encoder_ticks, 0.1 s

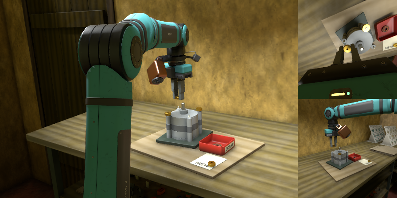R joints -14 11 86 0 83 -147, 752 173 165, 0 0 -100, -32 -95 0, 22. Camera -375 -445 509, 80 54 -26, 54 -84 -7
1888,2175,3024,2047,2993,375,22

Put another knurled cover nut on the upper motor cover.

1883,2188,3026,2051,2977,100,0
